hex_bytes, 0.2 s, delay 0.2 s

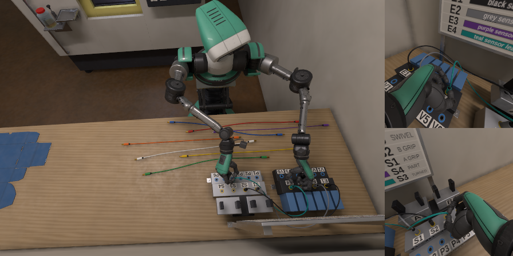R 154 862 161, 52 72 -47, -67 0 -74, 0, tips 17 39 107, 20 52 109, 6 46 63, -10 43 55, -22 42 50. L 428 897 138, -47 71 -53, -75 0 66, 12, tips 18 -28 106, 18 -66 108, 6 -44 74, -10 -40 66, -22 -39 60. Base. Camera 1003, -4 89 45, 100 5 0

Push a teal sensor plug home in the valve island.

83187F8717F4804810FFF80080080080080080080080080080080080080080080080B8D975478E7BB878E0F800800800800800800800800800800800800800800800800800800
